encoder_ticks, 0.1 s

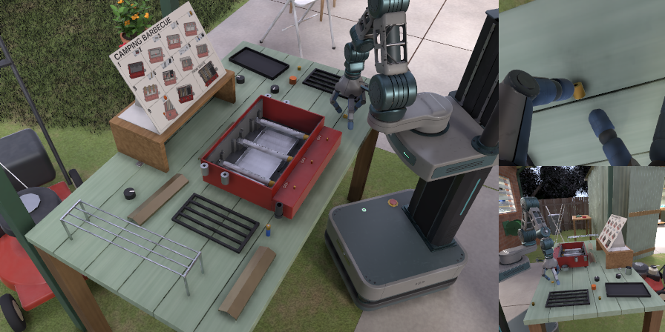R joints 0 94 24 134 0 22 -76, 206 -275 47, 0 0 -100, 95 -31 -1, 30, tips 0 -24 157, 123 0 139, 0 24 157, -124 0 138. Torso joints 586. Base. Camera 952 957 1167, -19 -67 -72, -96 28 -1
2044,3120,2326,3576,2051,2293,1185,30,0,-24,157,123,0,139,0,24,157,-124,0,138,586,0,0,2048

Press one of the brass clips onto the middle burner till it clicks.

2041,3122,2319,3579,2052,2296,1026,30,0,-25,157,123,0,138,0,24,157,-123,0,139,586,0,0,2048
